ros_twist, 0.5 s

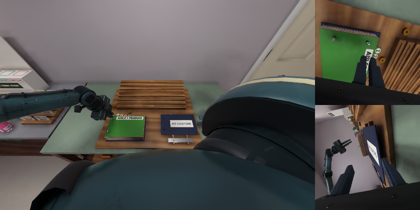R 232 -463 60, 57 80 -16, -9 -14 -99, 58. L 526 -38 129, 17 -23 -96, 79 -56 27, 7. Base. Head -35 49. Camera 93 -45 609, 54 -38 -75, -58 -81 0

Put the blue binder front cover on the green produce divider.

right_twist: {linear: {x: 0.008, y: 0.011, z: -0.010}, angular: {x: 0.00, y: 0.00, z: 0.00}}
right_gripper: {position: 0.058}
left_twist: {linear: {x: 0.000, y: 0.000, z: 0.000}, angular: {x: 0.00, y: 0.00, z: 0.00}}
left_gripper: {position: 0.009}
cmd_vel: {linear: {x: 0.000, y: 0.000}, angular: {z: 0.000}}
head: {pan: 0.00, tilt: 0.00}
